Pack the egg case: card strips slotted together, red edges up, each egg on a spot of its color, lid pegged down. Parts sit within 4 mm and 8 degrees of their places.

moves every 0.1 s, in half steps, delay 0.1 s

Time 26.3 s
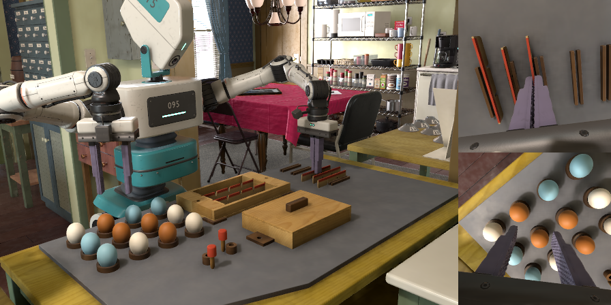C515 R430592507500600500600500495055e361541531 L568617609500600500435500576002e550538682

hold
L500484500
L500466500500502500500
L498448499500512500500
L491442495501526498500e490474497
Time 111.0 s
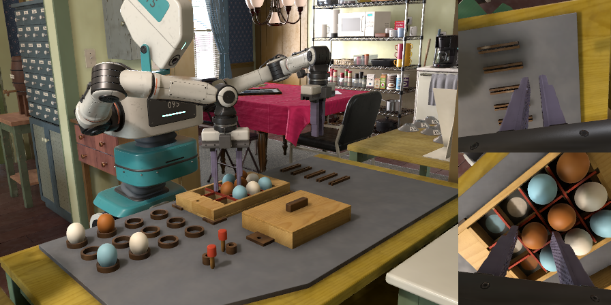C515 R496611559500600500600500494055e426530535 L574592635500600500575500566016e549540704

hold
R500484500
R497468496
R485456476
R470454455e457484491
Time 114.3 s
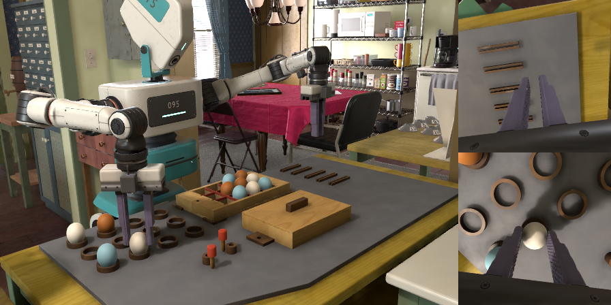C515 R447613483500600500600500495040e384543523 L574592635500600500575500566016e549541704

hold
R500502500500502500496
hold
hold
R500486500
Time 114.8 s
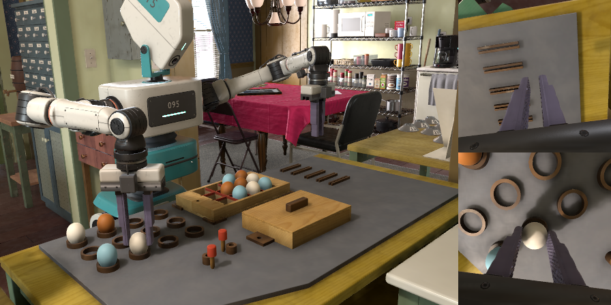C515 R447613483500600500600500494039e384543523 L574592635500600500575500566016e549541704

R500464500
R503432504
R507414513
R522432543
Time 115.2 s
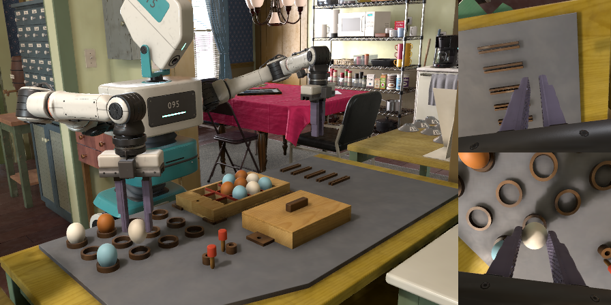C515 R447603483500600500600500494039e384541524 L574592635500600500575500566016e549541704

R537462576
R544484591e503478508
R546494597e508478506
R548500598e515482506
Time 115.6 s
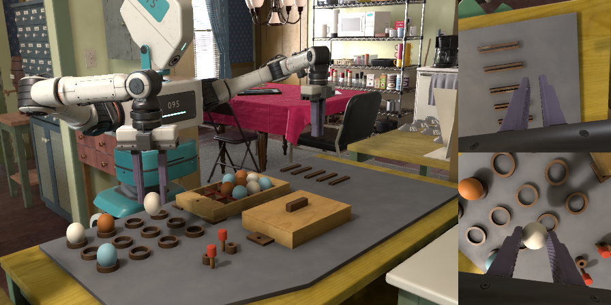C515 R456595503499600499600501494039e385534526 L574592635500600500575500566016e549540704

R548500598
R546500597
R546500597
R548500598e541478508
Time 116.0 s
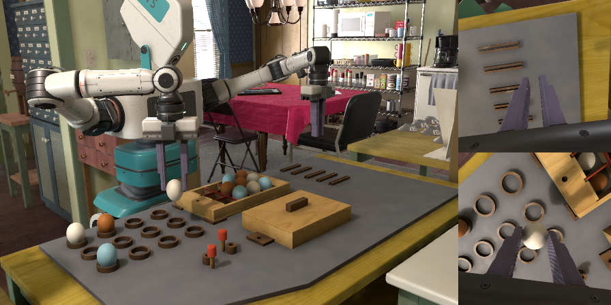C515 R465595521499600499600500494039e390532527 L574592635500600500575500566016e549541704

R548500598e545474513
R548500598e551474515
R547500595e554476517
R547500595e559478520
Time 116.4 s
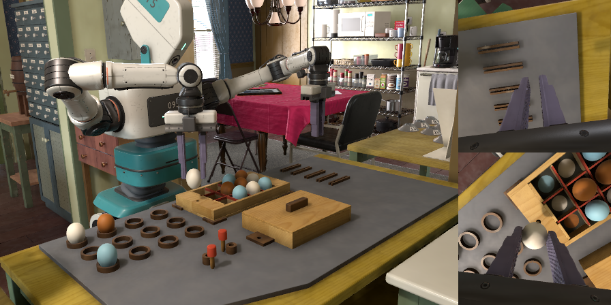C515 R475595543499600499600501494039e400526530 L574592635500600500575500566016e549541704

R546502597e562480524
R544510591501498498500e563484526
R540518582e559490525
R526528554e542500515
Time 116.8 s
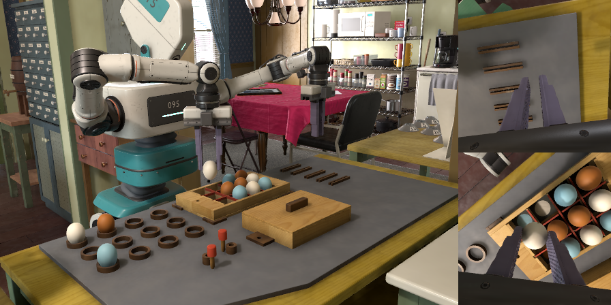C515 R485597564500600499600500494039e414521535 L574592635500600500575500566016e549541704

R510530523
R503520504
hold
R500500500
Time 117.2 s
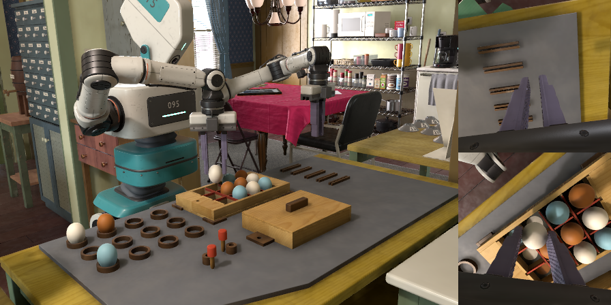C515 R487602569500600500600500495039e420522537 L574592635500600500575500566016e549541704

R500500500
R500502500
R501514498
R501530498
R501536498
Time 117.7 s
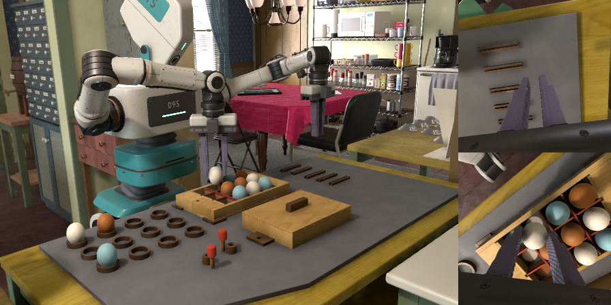C515 R488604569500600500600500494039e421523537 L574592635500600500575500566016e549541704

R500532500
R500526500
R500520500
R500510500
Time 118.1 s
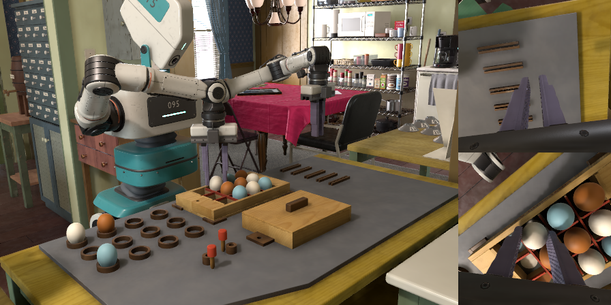C515 R488610569500600500600500495039e422526536 L574592635500600500575500566016e549541704

R500504500500502500516
hold
hold
hold
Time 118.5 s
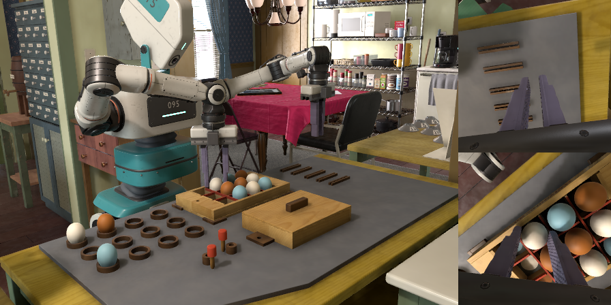C515 R488611569500600500600500494055e423526536 L574592635500600500575500566016e549541704

hold
hold
hold
R500484500
R497468496
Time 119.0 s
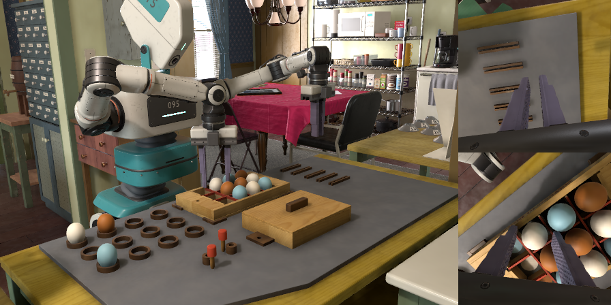C515 R488611569500600500600500494055e423526536 L574592635500600500575500566016e549541704

R482456483
R462454469e448484491
R442470451e426492481
R426490438e412508474
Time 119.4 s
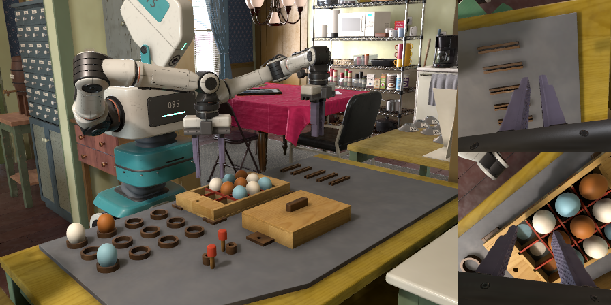C515 R482602564501600500600499494055e416523535 L574592635500600500575500566016e549541704

R420500433e408520474
R420500433e407524480
R422500434e408528485
R422500434e410532491
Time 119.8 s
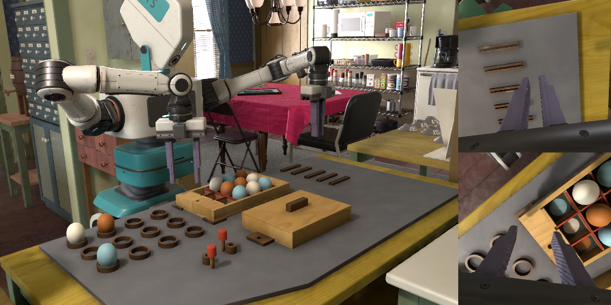C515 R465602549501600500600499494055e395527529 L574592635500600500575500566016e549541704

R422500434e413536497
R420500433e415538503
R420500433
R422500434
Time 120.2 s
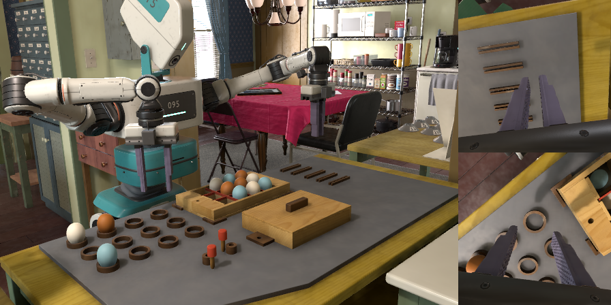C515 R448601534501600500600499494055e374535528 L574592635500600500575500566016e549541704

R422500434
R423500432
R425502433
R431506439
